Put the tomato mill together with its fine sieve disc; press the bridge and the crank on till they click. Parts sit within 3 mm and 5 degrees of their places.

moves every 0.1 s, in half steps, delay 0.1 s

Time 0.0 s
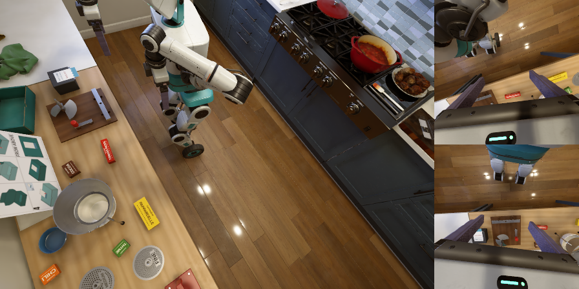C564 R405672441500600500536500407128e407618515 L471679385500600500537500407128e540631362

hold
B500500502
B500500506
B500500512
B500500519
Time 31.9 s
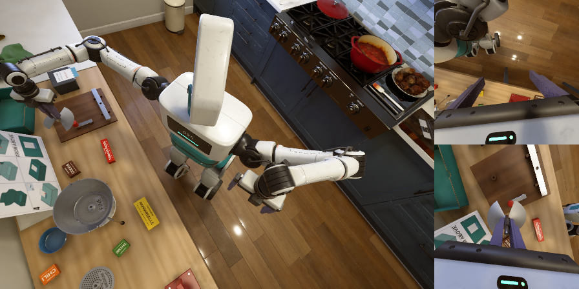C564 R350726374500600500600500501015e399672430 L557679280500600500583500444128e626631301

R549468410500494500500e469556431
R548468413499494498500e475528437
R546468415497494499500e478496442
R548470415498494501500e480474448
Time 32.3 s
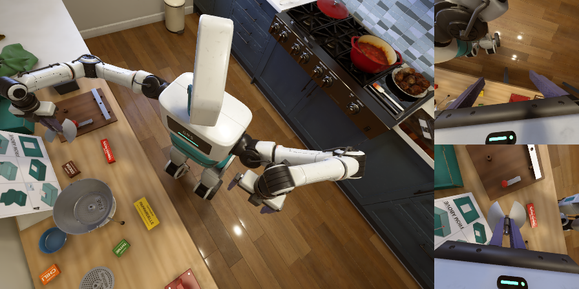C564 R361719354500600501600500505015e393683416 L556679280500600500583500444128e626631301

R549468410500492500500e481472439
R548464408497492499500e482470432
R551466409497494499500e486468430
R551470409498494501500e491472426 Le502502499
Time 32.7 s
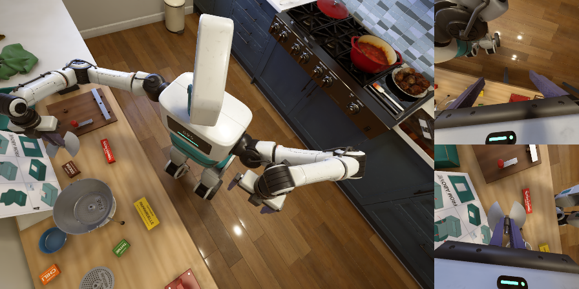C564 R372712335500600501599500510015e389678403 L556679280500600500583500444128e626631301

R550474408498494501500e496472422 Le501502502
R552482407499494498500e501466425
R552488407499492498500e506458427
R552492407498492501500e512450431
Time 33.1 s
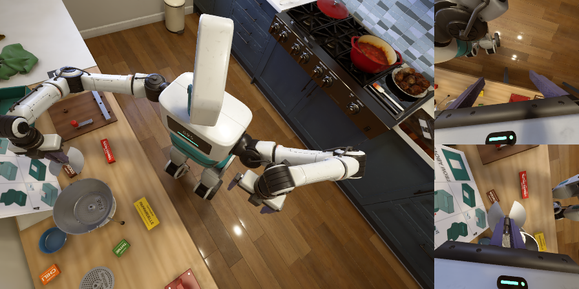C564 R384708315501600501599499515015e388671386 L556679280500600500583500444128e626631301

R552496407498494501500e517454429
R552496407498494501500e522472419
R551498405498494501500e528486412
R549514410498494501500e530496417
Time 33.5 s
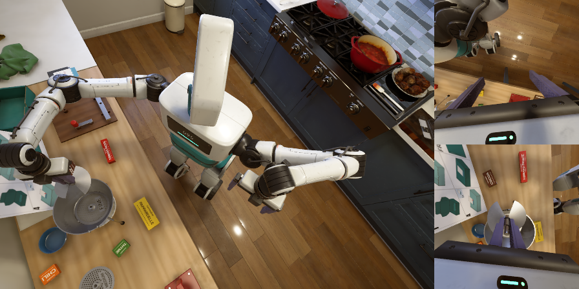C564 R395707294500600501598500520015e392662368 L557679280500600500583500444128e626631301

R546532415498494501500
R534558439
R519580467500498500500
R506576487
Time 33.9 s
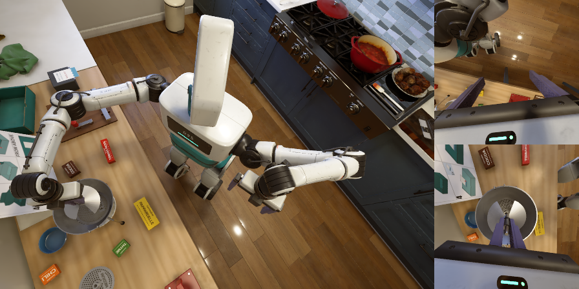C564 R404717279500600500597500523015e398664352 L557679280500600500583500444128e626631301

R501556497
R500530500
R501512502
hold
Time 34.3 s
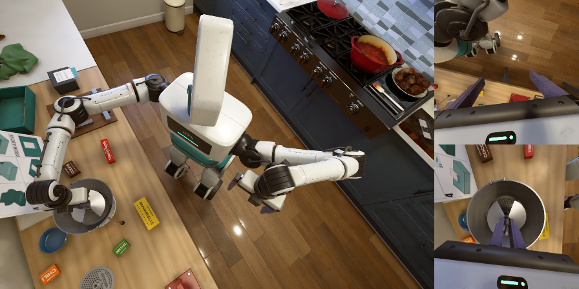C564 R405728278500600500597500524015e398670352 L557679280500600500583500444128e626631301

R500500500
hold
R500498500
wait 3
R498506501498500501500
R496512501
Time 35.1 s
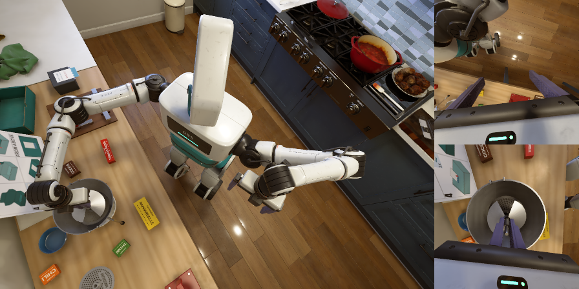C564 R405728278500600500597500524015e398671352 L557679280500600500583500444128e626631301

R496516501
R498518501
R500522500e499504503
R500524500e499502503
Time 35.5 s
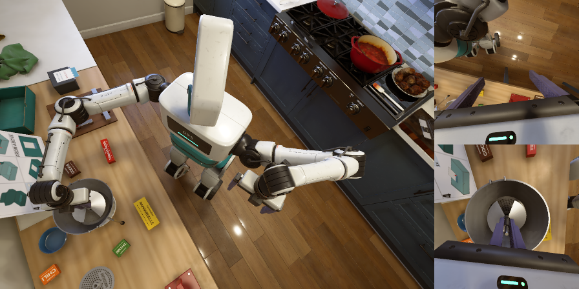C564 R404732278500600500597500524015e397672353 L557679280500600500583500444128e626631301

R501514502
hold
hold
R500500500
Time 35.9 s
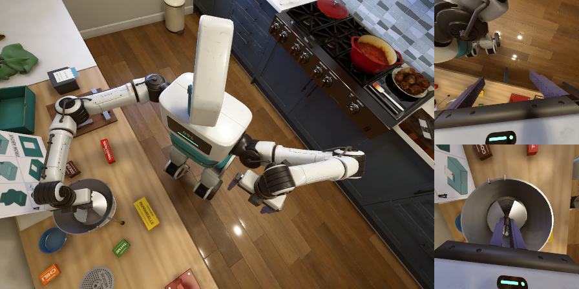C564 R404735278500600499597501524015e397673353 L557679280500600500583500444128e626632301

R500502500499500498533
hold
hold
hold
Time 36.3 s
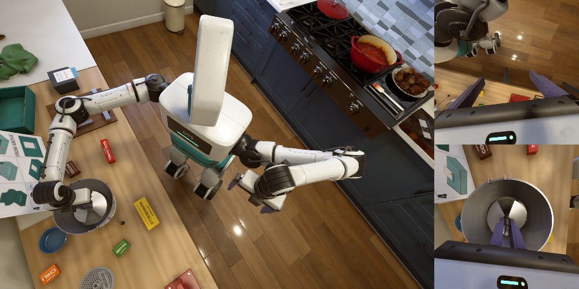C564 R404735278500600499597500524015e397673353 L557679280500600500583500444128e626632301

hold
hold
hold
hold
R500476500500498500508
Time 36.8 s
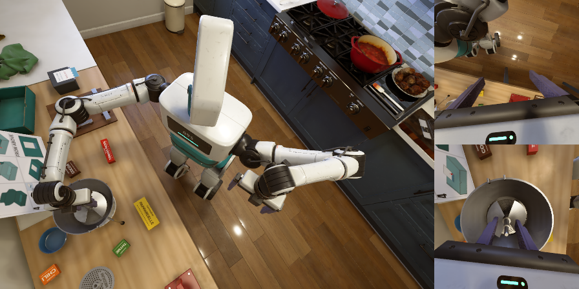C564 R404736278500600499597500524048e397673353 L557679280500600500583500444128e626632301

R500448500
R500422504500496500500
R497410514500494500500
R490428547500492500500
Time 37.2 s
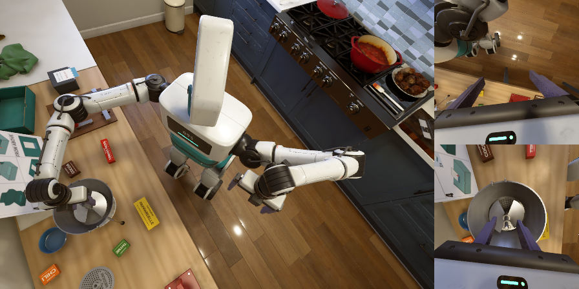C564 R404725279500600499597500526056e397669353 L557679280500600500583500444128e626632301

R484458581503492501500
R482486602502494499500e466496590
R479504607500494500500
R479516607502494499500
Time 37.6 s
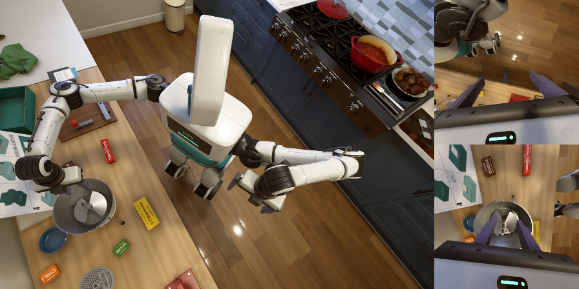C564 R401715294500600499595500531056e392665367 L557679280500600500583500444128e626631301

R481522606502494499500
R481524606502494499500
R479526607502494499500
R479528605501494497500
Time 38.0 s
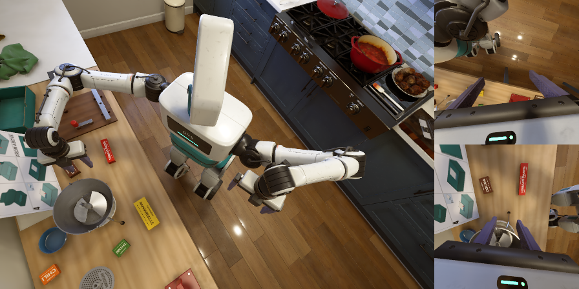C564 R396719317499600499594501535056e388669390 L557679280500600500583500444128e626631301

R480530604501494497500
R480530604502494499500
R480530604503494501500
R480532602502494499500
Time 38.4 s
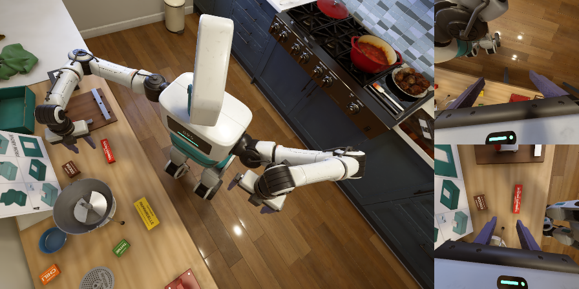C564 R391725340500600499592501539056e392673414 L557679280500600500583500444128e626631301

R480532602502494499500
R480530602502494499500
R482530603502494499500
R480530604502494499500e566508577 Le499500498
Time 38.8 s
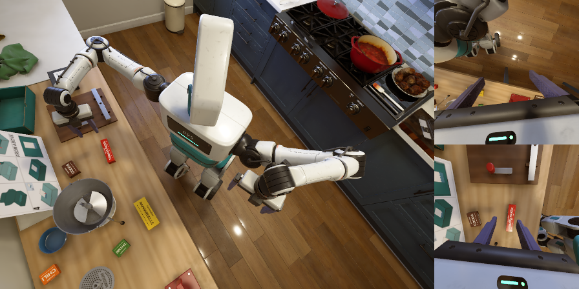C564 R386732362500600499590500544056e402674436 L557679280500600500583500444128e626631301

R480532602500494500500
R480532602500496500500
R480532604503496501500
R480530602503494501500
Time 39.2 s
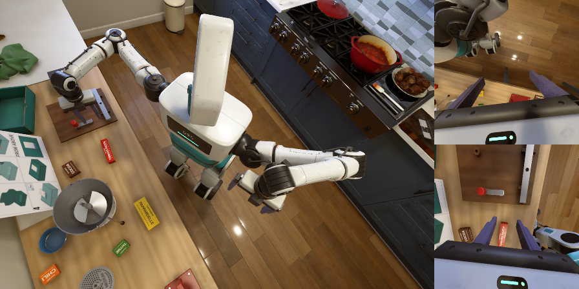C564 R382739385501600499588500548056e418675451 L557679280500600500583500444128e626631301

R480530602500494500500e562500538
R480530602500494500500e555504530
R481532600501494502500e548504524
R482542593503494501500e537502518
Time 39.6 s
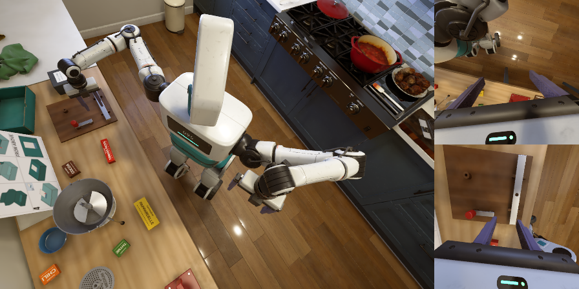C564 R377746408501600499586500551056e431675460 L557679280500600500583500444128e626631301

R484552579503494501500e526506511 Le499500498
R489550549
R495542521
R498528507
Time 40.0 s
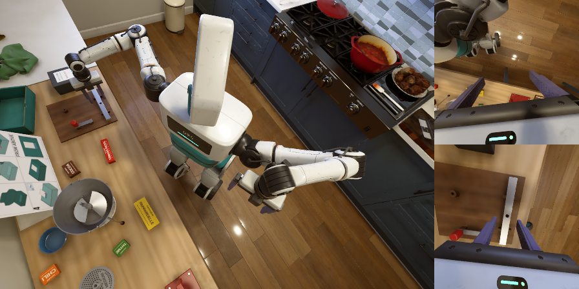C564 R374756424500600500584500555056e437676462 L557679280500600500583500444128e626632301

R500514500
hold
hold
hold
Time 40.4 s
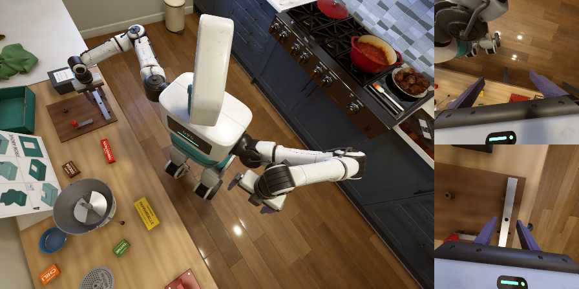C564 R374760425500600500584500555056e437676462 L557679280500600500583500444128e626632301

hold
hold
R498516501
R498534501
R498538501
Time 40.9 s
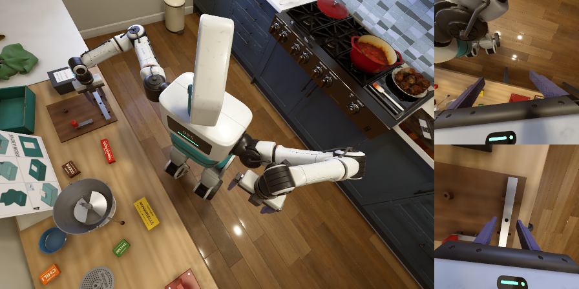C564 R373762425500600500584500555056e436676462 L557679280500600500583500444128e626632301

R500534500
R500520500
hold
hold
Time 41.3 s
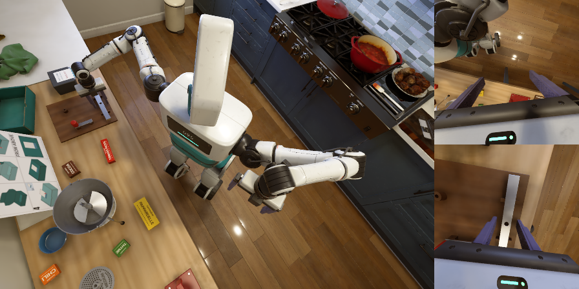C564 R373768425500600500584500555056e435677461 L557679280500600500583500444128e626632301

R500500500498500501460
R500500500498500501460e505506502
R500500500500502500460e503506501
Re500502500
hold
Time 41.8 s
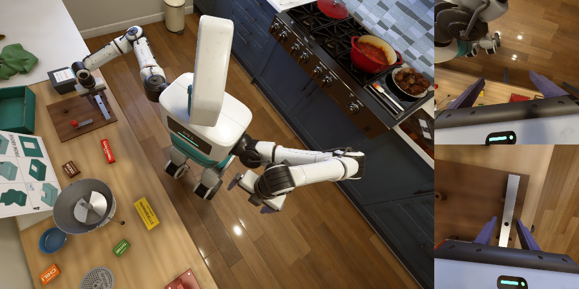C564 R373768425500600500584500554056e435678462 L557679280500600500583500444128e626632301

R500500500500500500461
hold
hold
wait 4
R500478500
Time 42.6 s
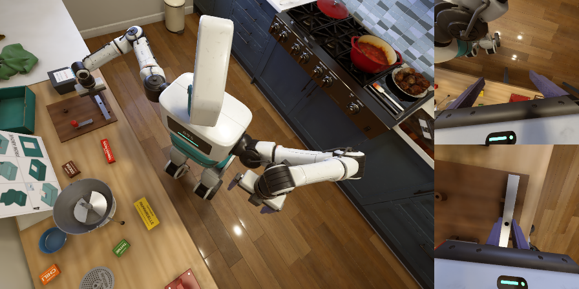C564 R373768425500600500584500554025e435678461 L557679280500600500583500444128e626632301

R501452497
R505426485e510490505
R507414469e500494500
R511422444
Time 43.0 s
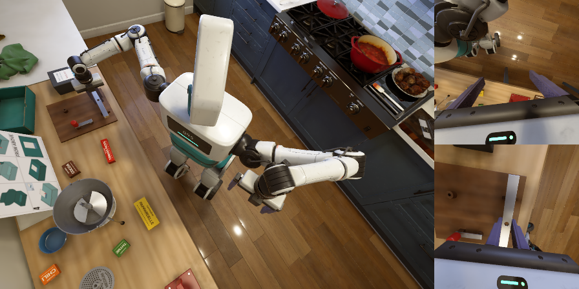C564 R374756423499600500584501554025e437676462 L557679280500600500583500444128e626632301

R515436423
R518450409
R518460403
R518464403e443504470
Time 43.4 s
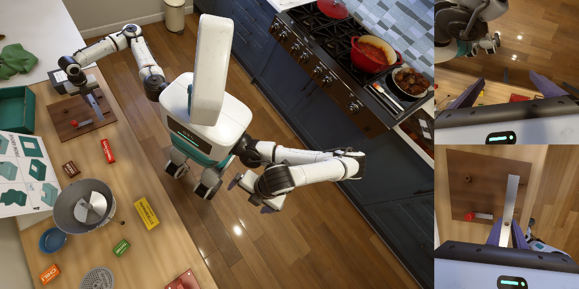C564 R377743406499600500584500554025e432674460 L557679280500600500583500444128e626632301

R520464402e439508466
R520464402
R520464402
R520464402
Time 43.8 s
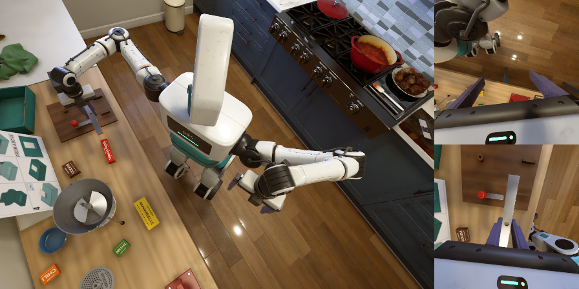C564 R382735384500600500584500554025e418675452 L557679280500600500583500444128e626632301

R520462402
R520462402
R518464403
R519464400
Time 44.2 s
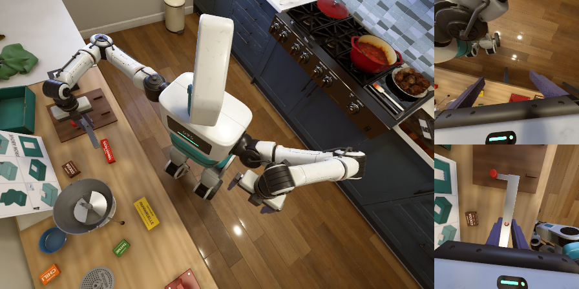C564 R387727363500600500584500554025e404674437 L557679280500600500583500444128e626632301

R519464400
R520466402
R520470402e466484402
R521474400
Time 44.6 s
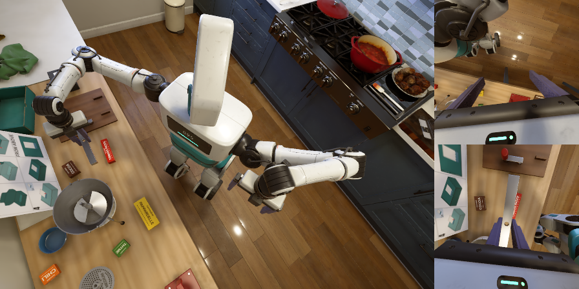C564 R391720341500600500584500554025e392673416 L557679280500600500583500444128e626632301

R520476398
R520480398
R518484398
R520488396
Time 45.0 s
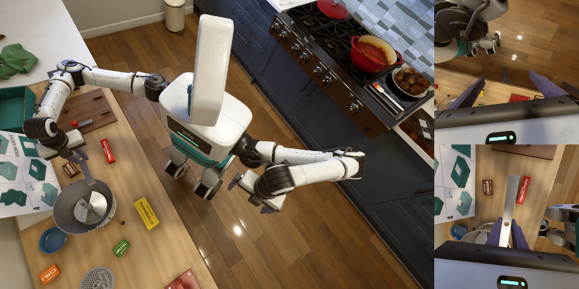C564 R396715319500600501584500554025e388669393 L557679280500600500583500444128e626632301

R520492396
R520496396
R520498396e526486406
R519500400e532486410
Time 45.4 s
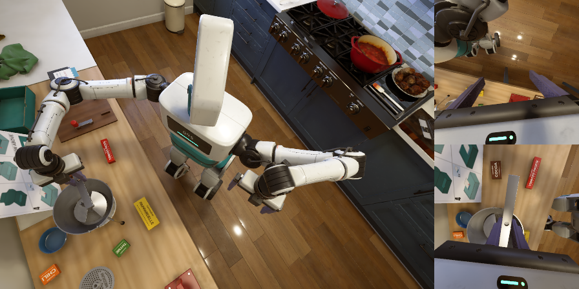C564 R401714296500600501584499554025e391667370 L557679280500600500583500444128e626632301

R518504407e535492420
R511516435e526504445
R504526466e512506476
R499522487e502508495
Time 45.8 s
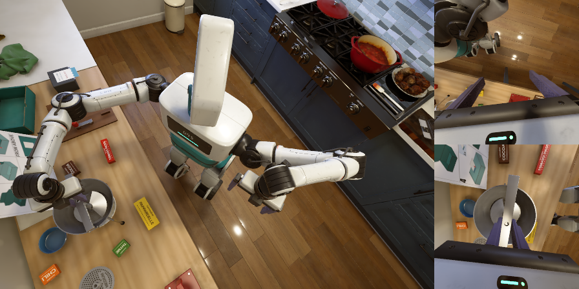C564 R404716279500600500584500554025e398666352 L557679280500600500583500444128e626632301

R499508496
R500502500
hold
hold
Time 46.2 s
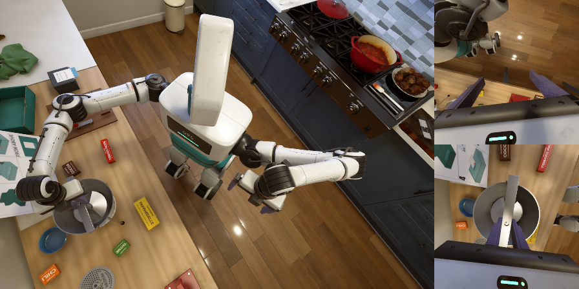C564 R404719278500600500584500554025e398667351 L557679280500600500583500444128e626632301

hold
R500498500
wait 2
R498506501
R496512501
R498516501501500497500
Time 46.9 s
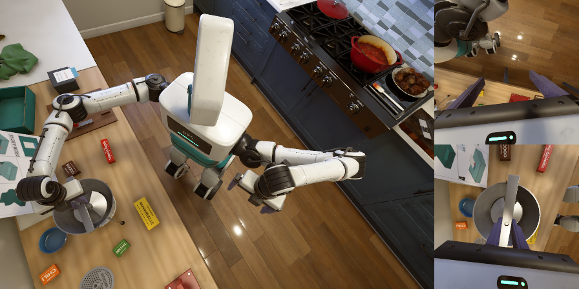C564 R404720278500600500584500554025e398667352 L557679280500600500583500444128e626632301

R500516500
R502516499
R502516499
R500520500
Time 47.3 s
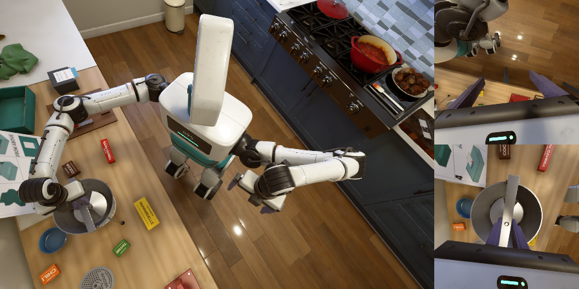C564 R404723278501600500584499554025e398669352 L557679280500600500583500444128e626632301

R500520500
R500512500
hold
hold
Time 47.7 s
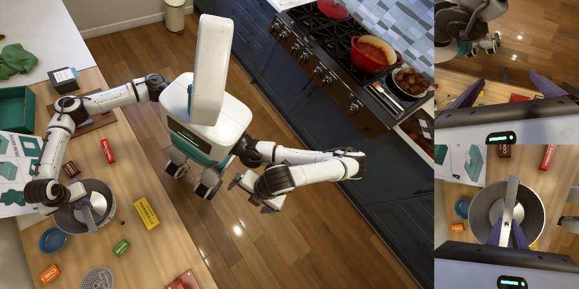C564 R404727278500600500584500554025e398671352 L557679280500600500583500444128e626632301

hold
R500510500
R500518500
R501528502
R501534502
R501536502
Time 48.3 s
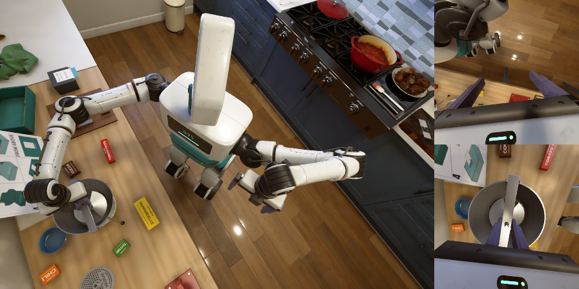C564 R404727278500600499584500554025e398671352 L557679280500600500583500444128e626631301

hold
hold
R500520500502500499500
R500506500
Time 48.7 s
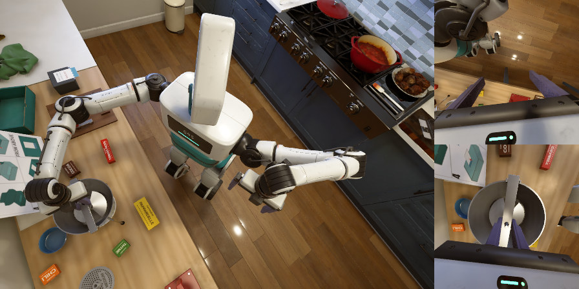C564 R404727278500600499584500554025e397672352 L557679281500600500583500444128e626632301

R500498500500500500500
R500490500
R500488500
hold
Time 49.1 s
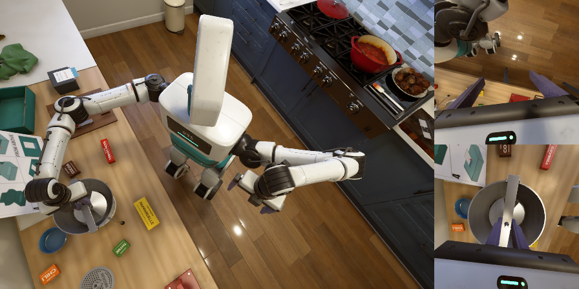C564 R404727278500600499584500554025e397672353 L556679280500600500583500444128e626632301

hold
R500494500500500500532
R500498500
hold
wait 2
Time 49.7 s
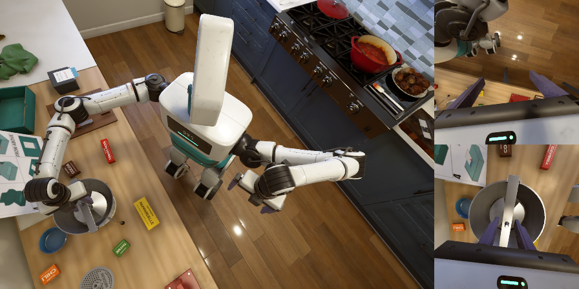C564 R404726278500600498584501554054e397671353 L557679280500600500583500444128e626631301

hold
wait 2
R500502500
hold
hold
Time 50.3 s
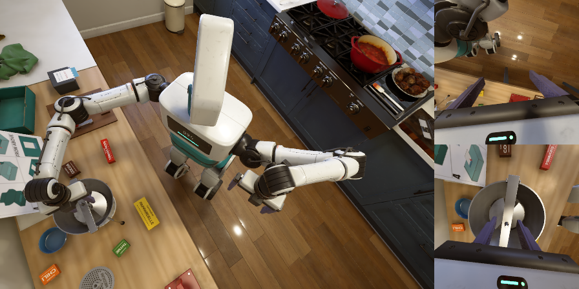C564 R404727278500600499584500554057e397672353 L557679280500600500583500444128e626632301

hold
R500476500500508500494e502482499
R498452507500518500500
R493440526500526500500
R484448551500534500500
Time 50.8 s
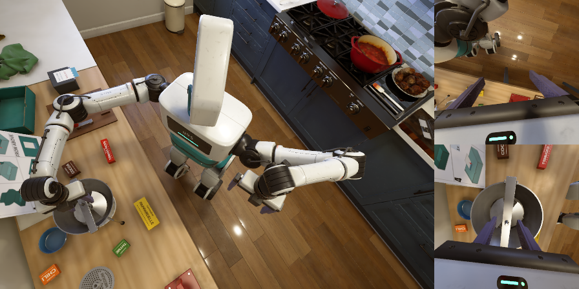C564 R404722279500600499588500548051e397669353 L557679280500600500583500444128e626632301

R475470578500536500500
R469492598502536499500
R467508607501536497500
R467518607501536497500e477510607
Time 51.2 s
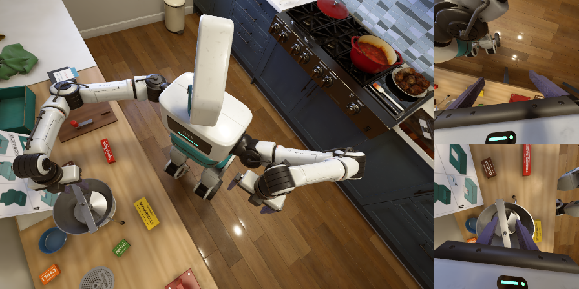C564 R399715294499600498597501524051e391667367 L557679280500600500583500444128e626632301

R468524605502534499500
R468526605502534499500
R467532603501536497500
R469536602503536497500
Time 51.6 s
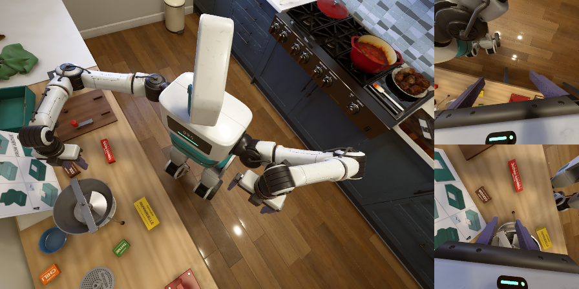C564 R391719317499600498600501497051e388670391 L557679280500600500583500444128e626632301

R470540600504536499500
R469542598502534499500
R467542598502534499500
R468542600502536499500
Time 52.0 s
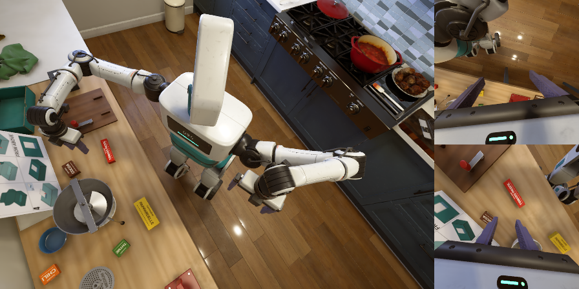C564 R384728339500600499595499470051e391674414 L557679280500600500583500444128e626632301

R470542600502536499500
R469542598500536500500
R469542598501534502500
R470542600503534501500e546498564
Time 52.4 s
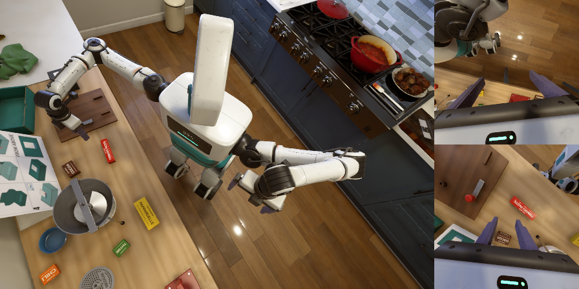C564 R377737361500600499584499445051e400674433 L557679280500600500583500444128e626632301

R469542598502536499500e545502555
R469544596500536500500
R471548591500534500500
R475552580501530502500
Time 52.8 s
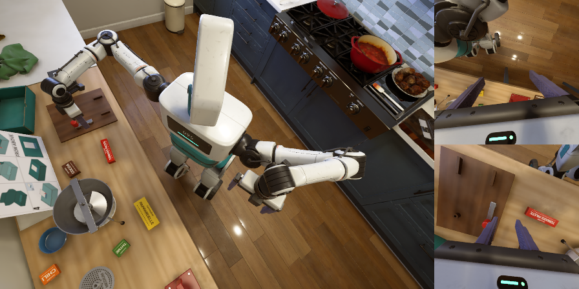C564 R370747382500600499566499425051e411674445 L557679280500600500583500444128e626632301

R484550551501518502500
R493544522
R498528507
R499514503
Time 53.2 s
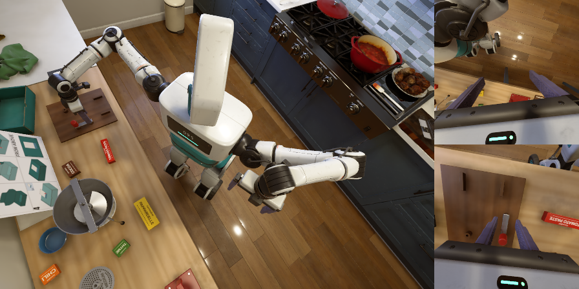C564 R366758394500600499554499416051e415672449 L557679280500600500583500444128e626632301

hold
hold
hold
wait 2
R500512500500502500500
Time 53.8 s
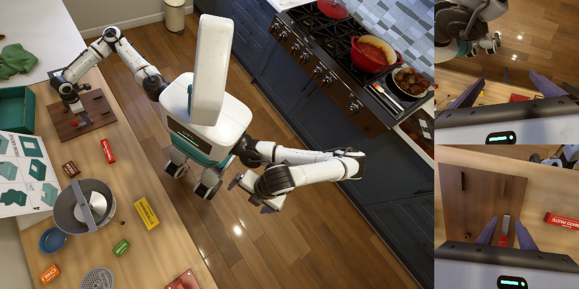C564 R366759395500600500555500416051e415672449 L557679280500600500583500444128e626632301

R500526500
R500532500
R500528500
R500516500
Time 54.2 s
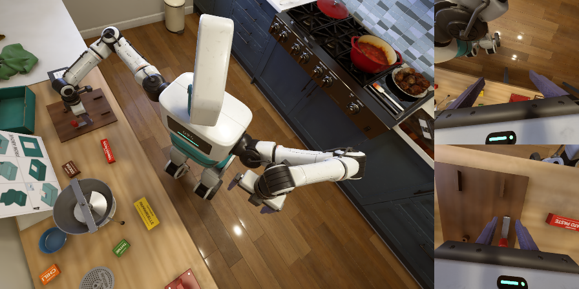C564 R366764395500600500554500416051e414672448 L557679280500600500583500444128e626632301

hold
R500500500
R500500500500500500460
R500500500500500500460
R500500500500500500460
hold
